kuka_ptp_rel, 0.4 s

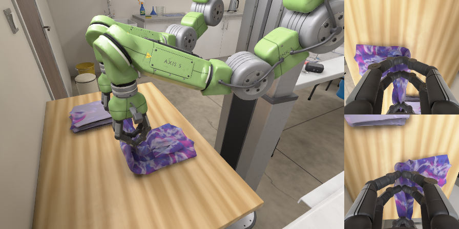R joints -25 -21 70 58 127 139 -36, 428 -30 155, -3 0 -100, -99 -13 3, 0, tips 19 -7 144, 18 7 144, -18 7 143, -18 -7 143. L joints -12 -32 70 72 58 -145 -102, 407 125 156, -3 0 -100, 99 13 -3, 0, tips 18 7 144, 18 -3 142, -18 -5 143, -18 5 143. Torso joints 807. Base. Camera 438 542 518, -27 -78 -57, -95 32 1

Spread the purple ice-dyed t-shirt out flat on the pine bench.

; hold
